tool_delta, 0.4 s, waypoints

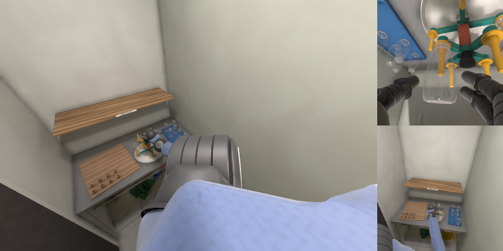R -310 730 802, -24 64 73, -94 2 -33, 74, tips 0 -49 177, 15 47 178, -15 47 178. Base. Head -77 38. Camera 1759, 0 62 78, 100 0 0

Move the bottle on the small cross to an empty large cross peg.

R477498489500531504501t500500500i500500500m500501500 B500500500 E500500
